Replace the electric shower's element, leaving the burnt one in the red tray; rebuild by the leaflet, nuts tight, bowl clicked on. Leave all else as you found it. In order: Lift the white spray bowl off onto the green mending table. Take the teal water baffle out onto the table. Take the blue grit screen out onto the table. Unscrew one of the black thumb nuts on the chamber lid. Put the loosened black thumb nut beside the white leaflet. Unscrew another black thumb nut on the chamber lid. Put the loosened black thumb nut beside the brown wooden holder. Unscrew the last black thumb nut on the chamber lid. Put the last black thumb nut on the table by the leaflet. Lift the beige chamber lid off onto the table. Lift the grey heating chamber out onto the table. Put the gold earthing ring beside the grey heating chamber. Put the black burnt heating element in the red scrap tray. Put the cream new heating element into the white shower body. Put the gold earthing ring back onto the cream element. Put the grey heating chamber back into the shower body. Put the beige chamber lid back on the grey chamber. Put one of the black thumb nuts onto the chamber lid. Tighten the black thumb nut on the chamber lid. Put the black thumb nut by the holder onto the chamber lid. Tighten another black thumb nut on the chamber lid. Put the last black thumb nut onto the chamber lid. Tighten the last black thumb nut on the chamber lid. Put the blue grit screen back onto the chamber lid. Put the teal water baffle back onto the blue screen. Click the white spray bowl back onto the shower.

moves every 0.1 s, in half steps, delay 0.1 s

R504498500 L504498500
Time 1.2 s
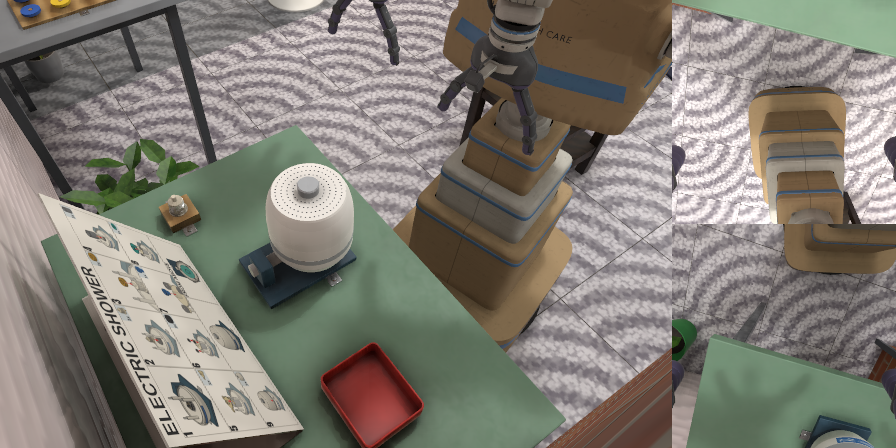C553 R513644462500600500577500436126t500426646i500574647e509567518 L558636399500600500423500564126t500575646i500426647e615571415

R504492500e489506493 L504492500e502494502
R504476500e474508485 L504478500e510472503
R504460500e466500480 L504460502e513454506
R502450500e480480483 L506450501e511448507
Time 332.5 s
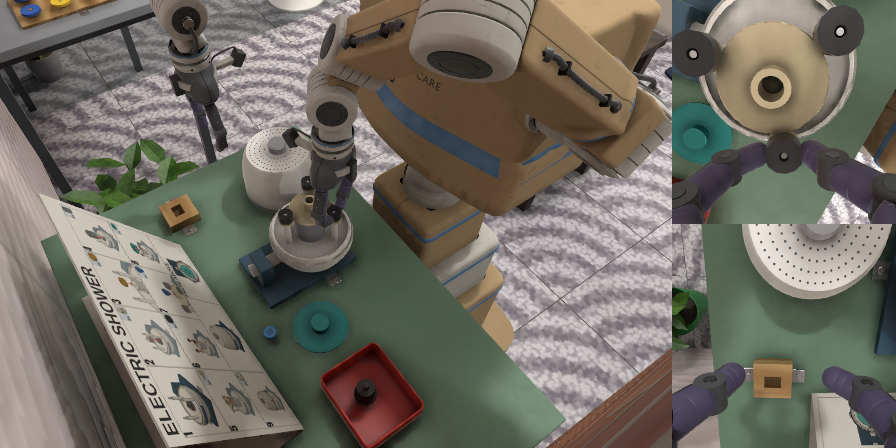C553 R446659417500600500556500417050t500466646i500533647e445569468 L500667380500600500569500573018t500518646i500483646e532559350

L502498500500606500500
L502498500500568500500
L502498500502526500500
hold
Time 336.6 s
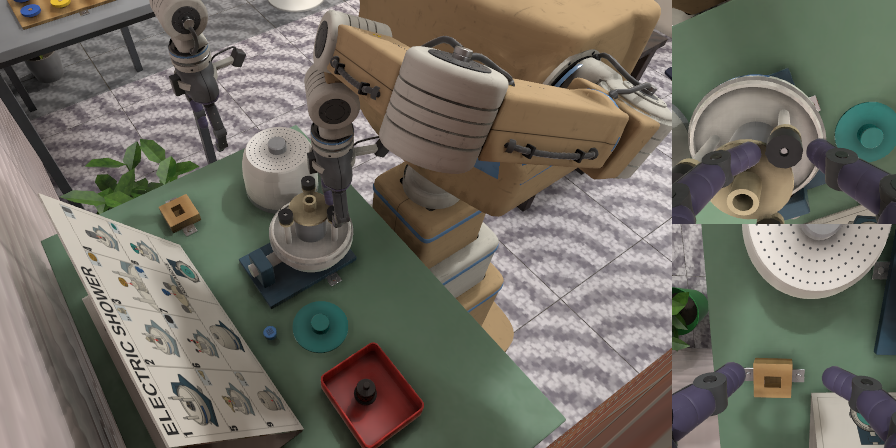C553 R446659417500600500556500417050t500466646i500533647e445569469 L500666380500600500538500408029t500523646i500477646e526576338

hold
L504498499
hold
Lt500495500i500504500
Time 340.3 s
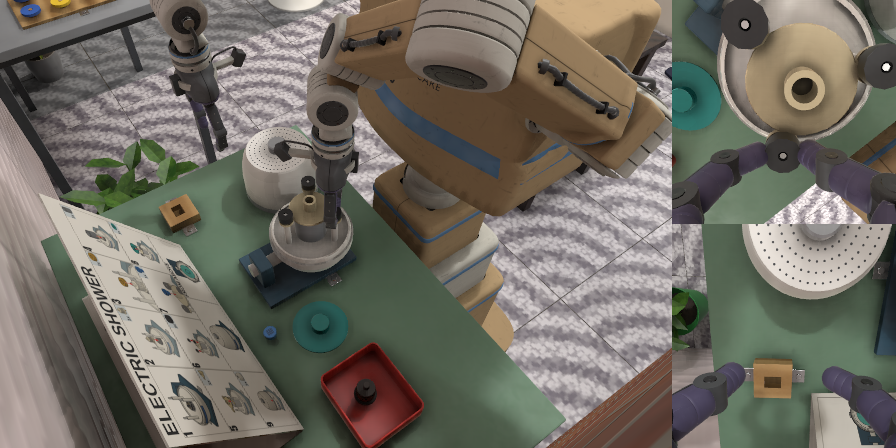C553 R446659417500600500556500417050t500466646i500533647e445569468 L500667380501600500523500597016t500516645i500483646e531562348

L500498498502614500500
L500498498500614500500
L500498500500608502500e507488521
L500498500500568500500
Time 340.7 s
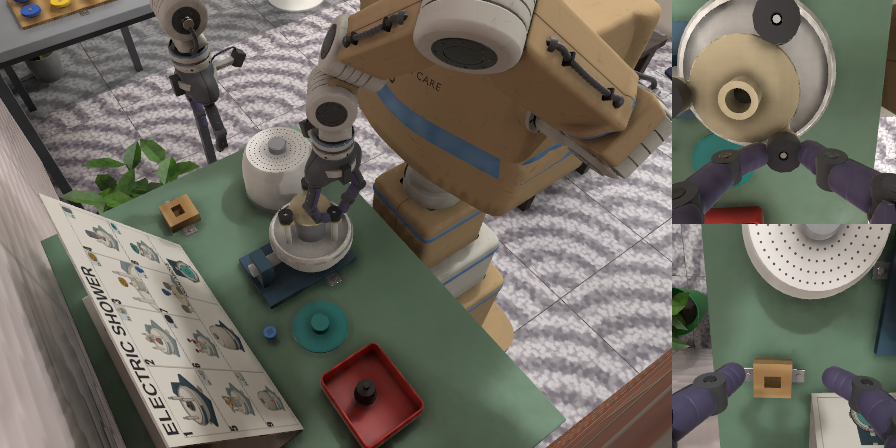C553 R446659417500600500556500417050t500466646i500533647e445569468 L500667380501600500587500548016t500516645i500483646e532559351

L500498498500526500500
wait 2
Lt500487495i500519492
Lt500499500i500501500
Lt500502500i500498500
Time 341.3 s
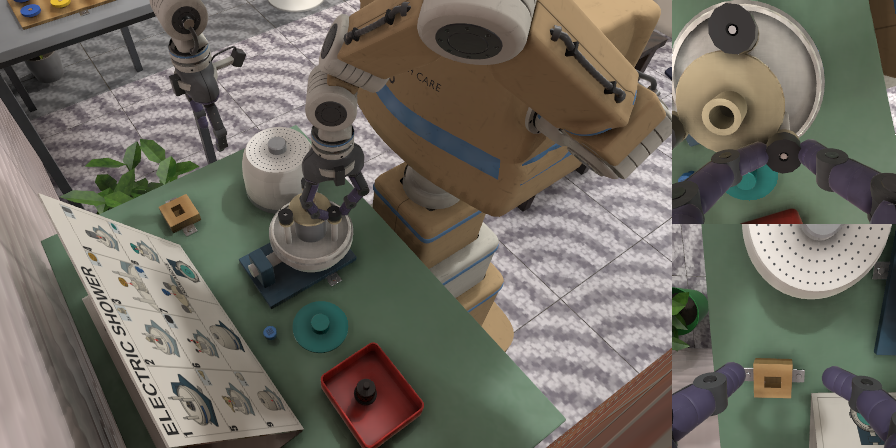C553 R446659417500600500556500417050t500466646i500533647e445569468 L500667380500600500595500530017t500517646i500483646e533558353

Lt500503500i500496500
Lt500503499i500496500
hold
L504498500
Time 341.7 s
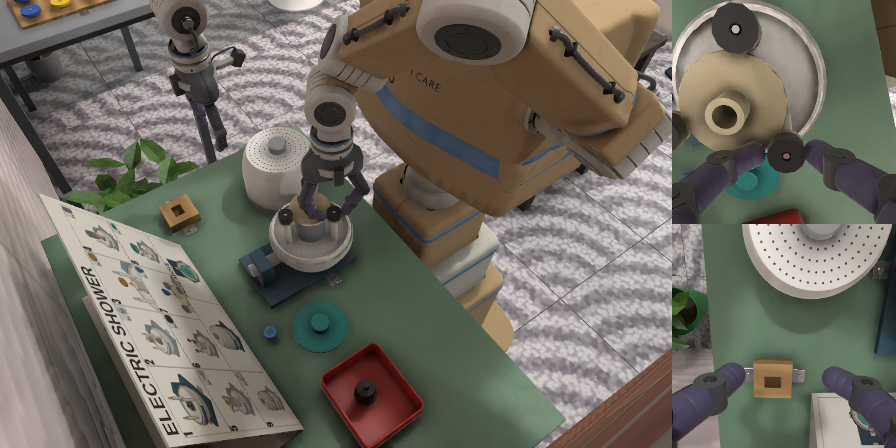C553 R446659417500600500556500417050t500466646i500533647e445569469 L500667380500600500595500530026t500522645i500479646e533558353

hold
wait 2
L504478500t500503500i500497500
L504458499500498500500t500503501
L502446498500484500500
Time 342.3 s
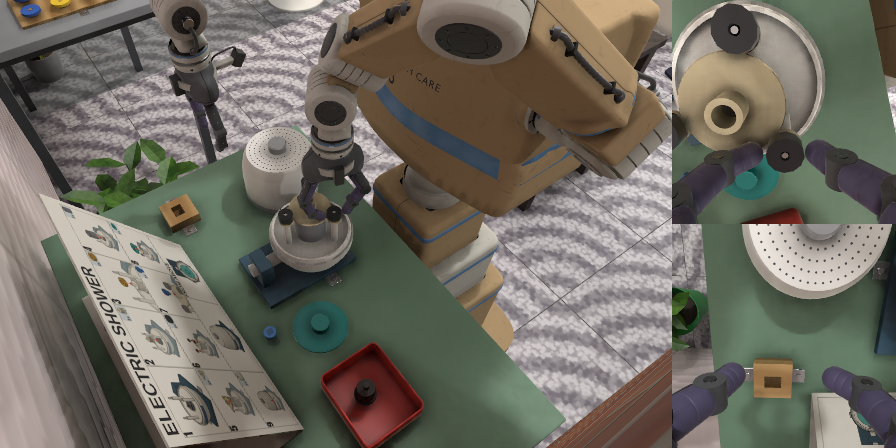C553 R446659417500600500556500417050t500466646i500533647e445569469 L500665380500600500595500530028t500523645i500478646e534557353

L499444496500462500500
L490458483500432500500
L480476469500406500500i500499501
L477490461500392500500
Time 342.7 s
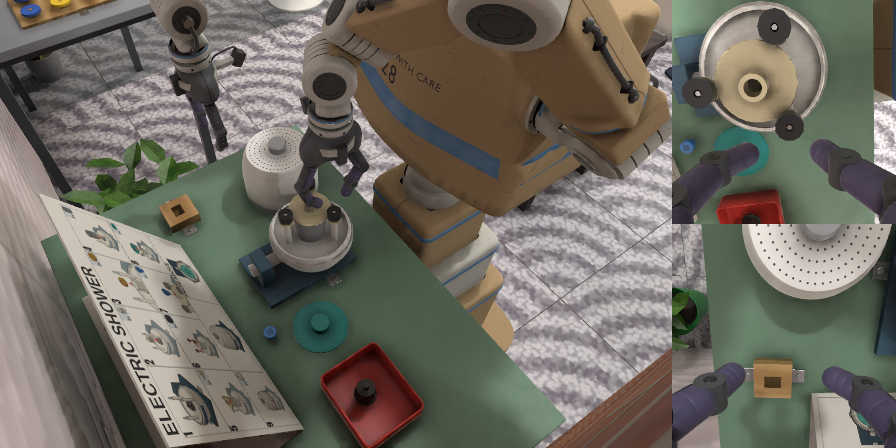C553 R446659417500600500556500417050t500466646i500533647e445569469 L499655379500600500583500555032t500525646i500476646e539553351

L475498459500392500500e489516474
L475502459498392500500
L475502461498392502500
L475504459498388502500
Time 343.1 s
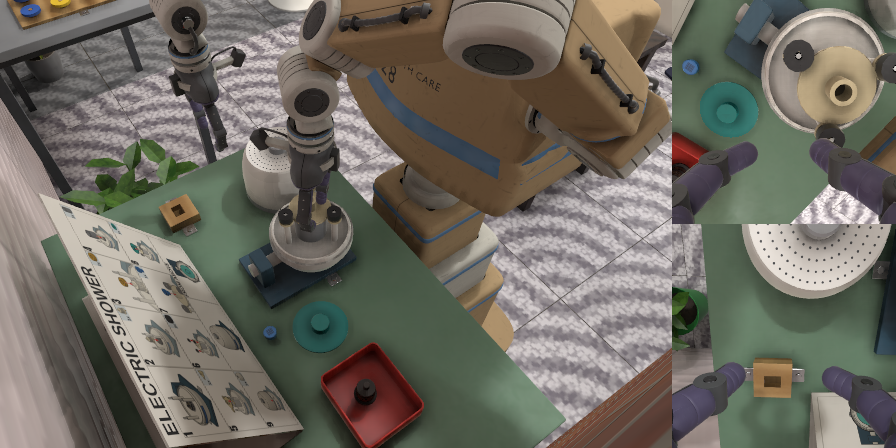C553 R446659417500600500556500417050t500466646i500533647e445569468 L493654370501600500518499598034t500525646i500475647e537556345

L475506459498390500500
L477510461500392500500
L476512463498392502500
L476514463498392502500
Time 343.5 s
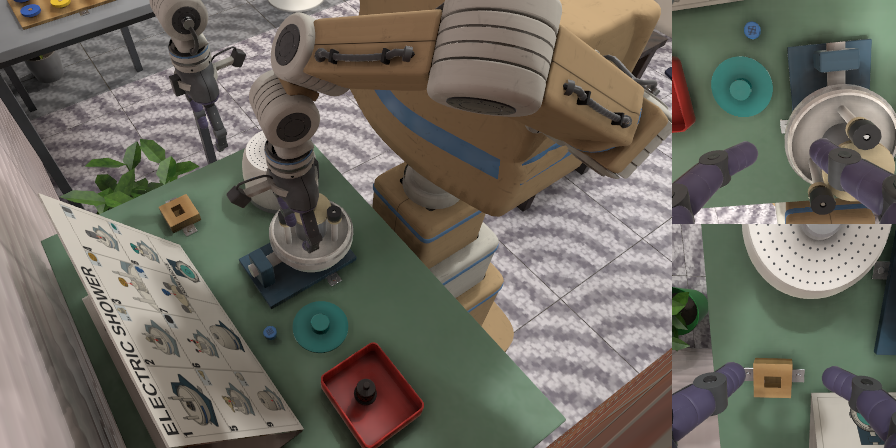C553 R446659417500600500556500417050t500466646i500533647e445569469 L486656360501600501432500573034t500525646i500475647e533564337

L476516463498390502500
L478520463498392500500
L480524465498392500500
L480528469498390502500
